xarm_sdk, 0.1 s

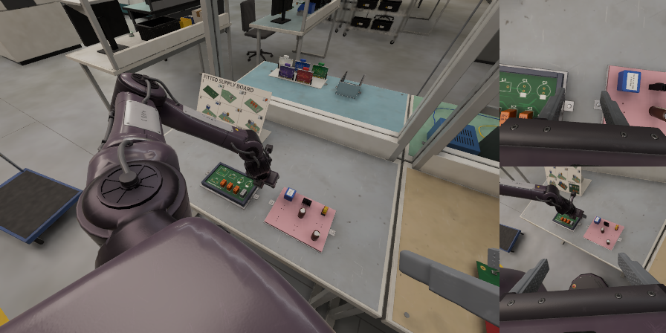R 303 -18 531, 21 64 -74, 83 -52 -22, 110. L 448 411 93, 37 16 -91, 40 -91 0, 56. Base. Camera 102 64 741, 40 52 -75, 79 -61 0
right.set_servo_cartesian([303.2, -17.6, 531.2, -163.6, -39.8, 47.3])
right.set_gripper_position(850)
left.set_servo_cartesian([447.9, 410.9, 93.3, 179.8, -24.1, 23.9])
left.set_gripper_position(431)
base.move(0.0, 0.0, 0.0)

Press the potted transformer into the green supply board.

right.set_servo_cartesian([303.2, -18.0, 531.6, -163.6, -39.9, 47.3])
left.set_servo_cartesian([470.4, 390.7, 94.4, 180.0, -24.6, 43.8])
base.move(-0.1, 0.0, 0.0)
